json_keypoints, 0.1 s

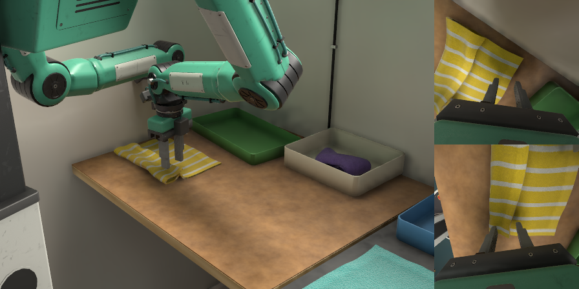R 450 108 46, 0 0 -100, 100 0 0, 40. L 596 232 47, 1 -1 -100, 99 13 1, 34. Base. Camera -484 -729 639, 73 55 -41, 59 -81 -2
{"right": {"points": [450.6, 107.4, 165.6, 419.8, 107.4, 45.7, 480.1, 107.7, 45.4]}, "left": {"points": [595.4, 233.1, 167.5, 622.9, 235.3, 47.6, 569.7, 228.3, 47.3]}, "base": [0.0, 0.0, 0.000]}

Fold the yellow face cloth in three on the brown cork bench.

{"right": {"points": [451.5, 106.8, 150.5, 420.7, 106.8, 30.7, 481.0, 107.1, 30.3]}, "left": {"points": [595.4, 233.2, 167.3, 622.9, 235.4, 47.5, 569.7, 228.4, 47.2]}, "base": [-0.1, 0.1, 0.000]}
